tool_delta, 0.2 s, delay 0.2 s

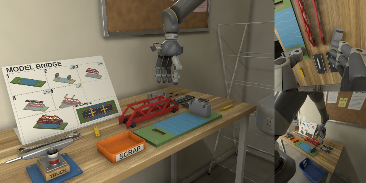R 139 222 1005, -8 99 -12, -37 9 93, 73, tips 0 -56 176, 30 40 178, 0 40 178, -30 42 178. Camera 370, -1 27 96, 100 4 0

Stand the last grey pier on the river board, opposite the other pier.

R519547509502492509476t500518500i500492500m500492500r500489500
